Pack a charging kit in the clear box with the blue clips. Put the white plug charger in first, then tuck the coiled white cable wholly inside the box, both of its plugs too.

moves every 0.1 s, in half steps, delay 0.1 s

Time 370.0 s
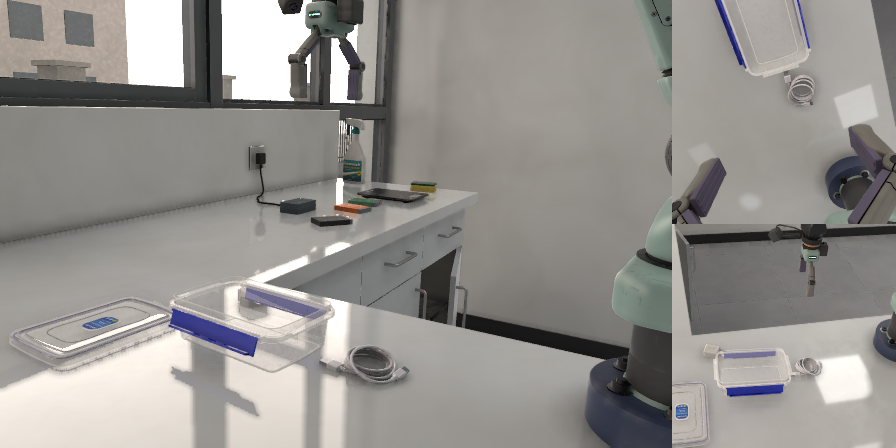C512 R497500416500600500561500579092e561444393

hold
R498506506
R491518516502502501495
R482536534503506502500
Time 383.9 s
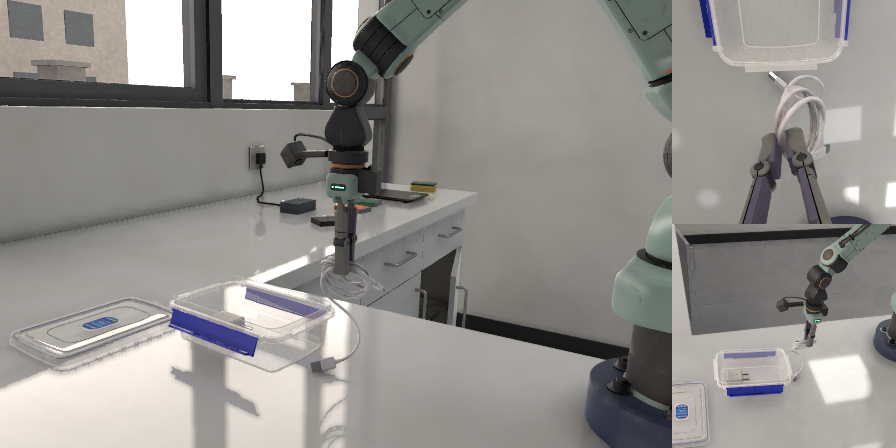C512 R504546411500600500539500592006e551450393

hold
hold
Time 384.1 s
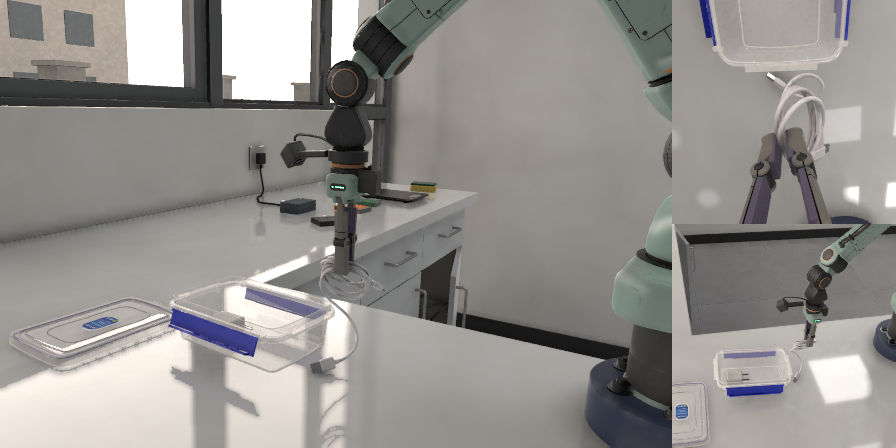C512 R504546411500600500539500592006e551450393

hold
hold
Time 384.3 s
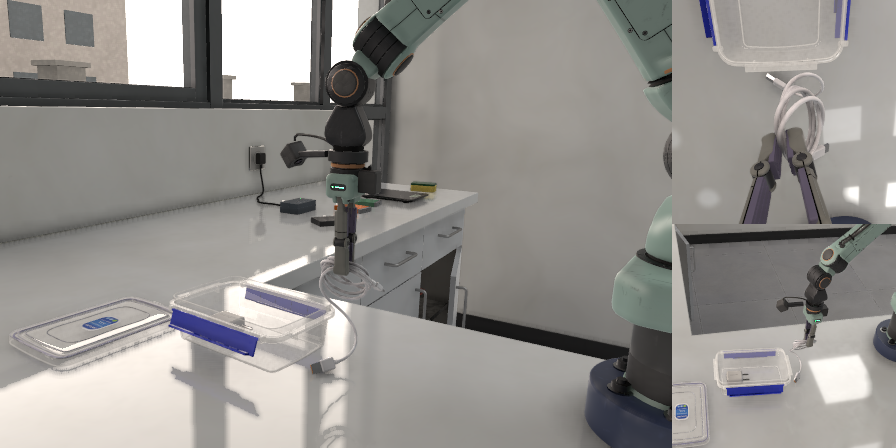C512 R504546411500600500539500592006e551450393

hold
hold
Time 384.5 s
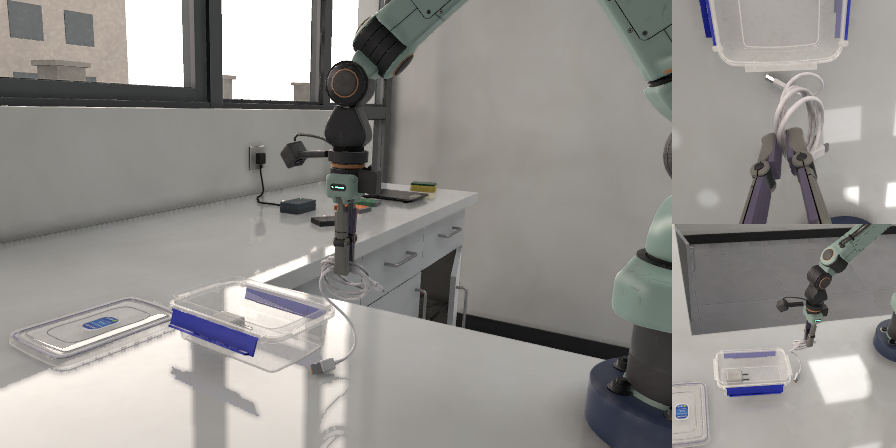C512 R504546411500600500539500592006e551450393

hold
hold
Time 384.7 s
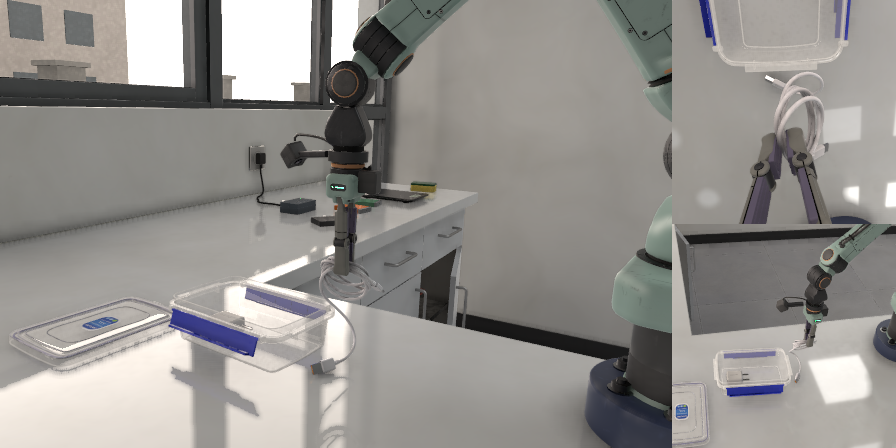C512 R504546411500600500539500592006e551450393

hold
hold
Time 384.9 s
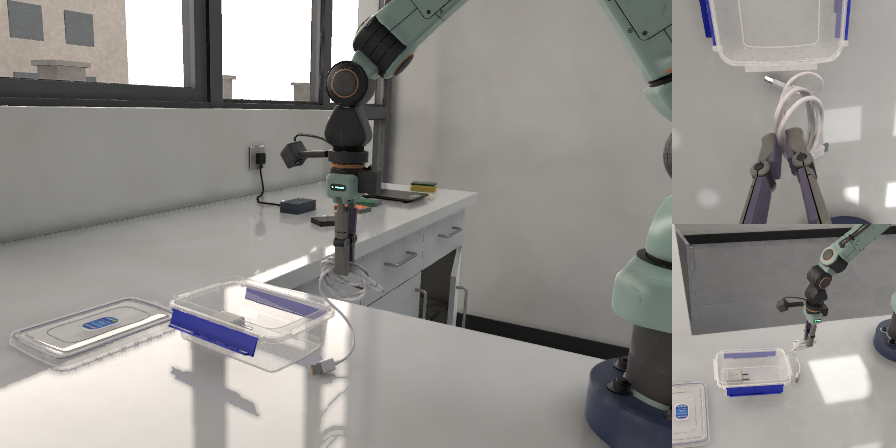C512 R504546411500600500539500592006e551450393

hold
hold
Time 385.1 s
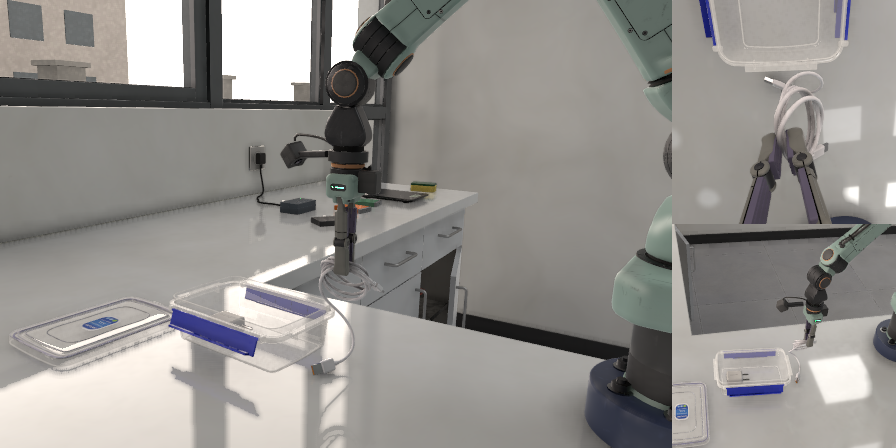C512 R504546411500600500539500592006e551450393

hold
hold
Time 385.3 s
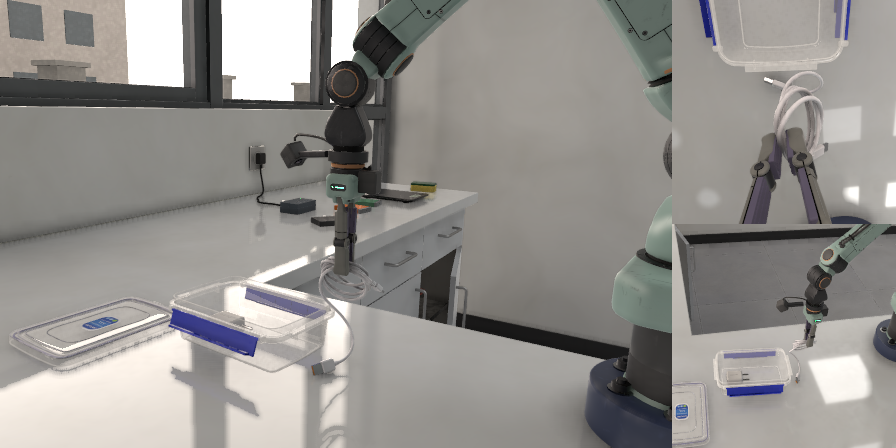C512 R504546411500600500539500592006e551450393

hold
hold
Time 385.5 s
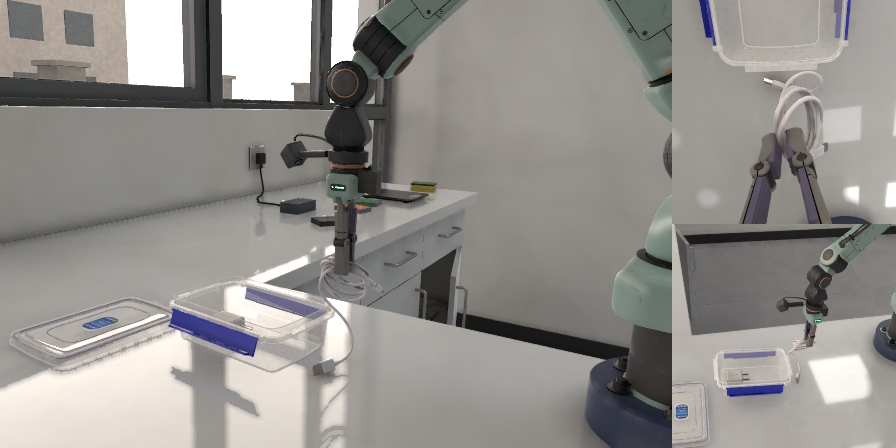C512 R504546411500600500539500592006e551450393

hold
hold
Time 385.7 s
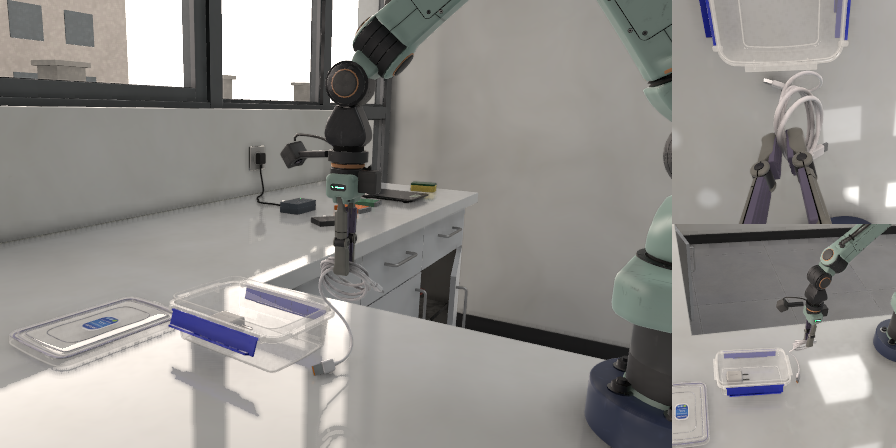C512 R504546411500600500539500592006e551450393

hold
hold
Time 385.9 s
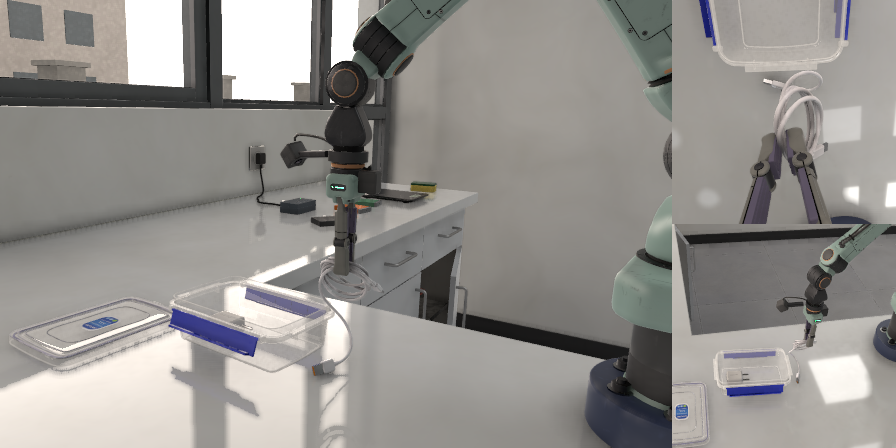C512 R504546411500600500539500592006e551450393

hold
hold
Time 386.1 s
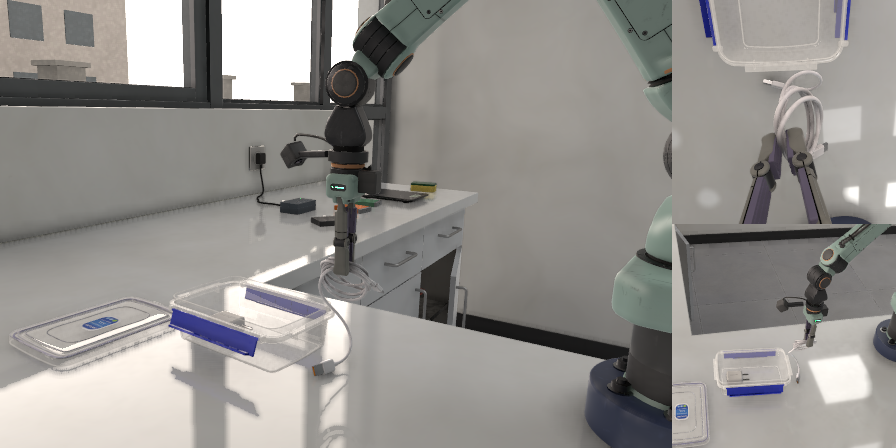C512 R504546411500600500539500592006e551450393

hold
hold
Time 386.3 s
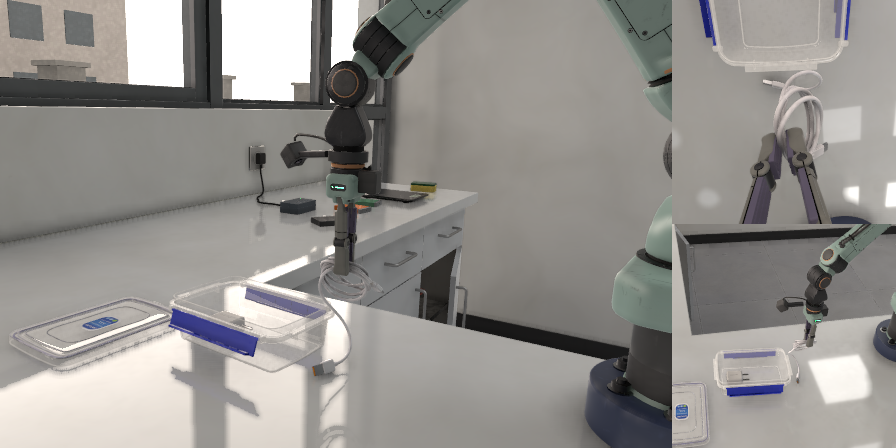C512 R504546411500600500539500592006e551450393

hold
R500486500
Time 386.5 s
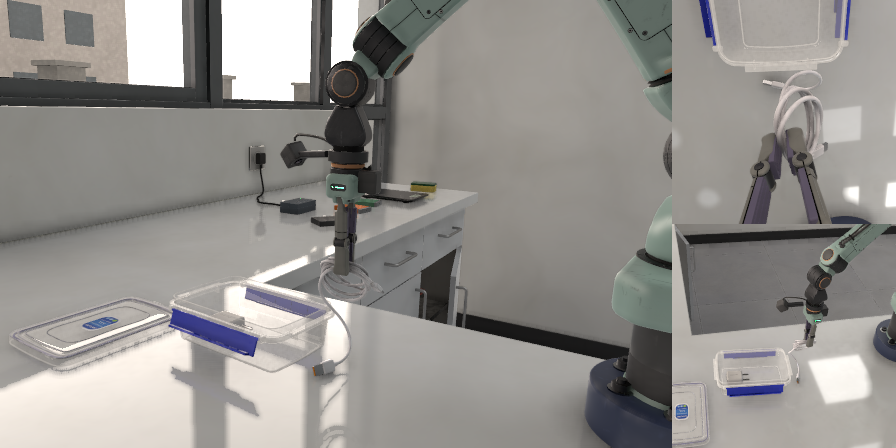C512 R504546411500600500539500592006e551450393

R500468500
R500440500
